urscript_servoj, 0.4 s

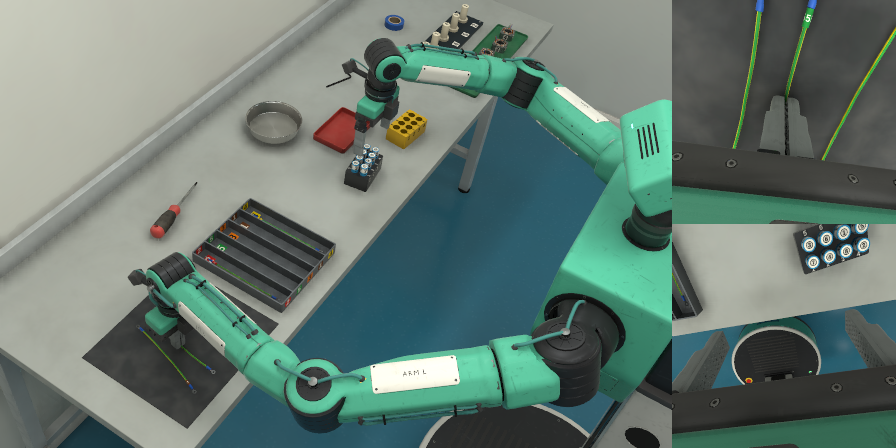R joints 86 30 -71 84 84 -107 52, 664 -167 212, 0 0 -100, 0 -100 0, 110. L joints 73 38 -72 53 75 -87 4, 753 418 12, 0 0 -100, -15 -99 0, 1. Torso joints 579. Camera 97 1085 1364, 31 -61 -73, -84 -53 9
servoj([1.5025, 0.5279, -1.2380, 1.4609, 1.4728, -1.8596, 0.9083]) # right
rq_move(0) # right
servoj([1.2684, 0.6640, -1.2556, 0.9209, 1.3082, -1.5213, 0.0723]) # left
rq_move(252) # left
set_torso([0.579])

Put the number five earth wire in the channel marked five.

servoj([1.5029, 0.5286, -1.2375, 1.4626, 1.4732, -1.8599, 0.9093]) # right
servoj([1.3183, 0.6841, -1.2322, 0.9744, 1.3137, -1.6004, 0.0986]) # left
rq_move(254) # left
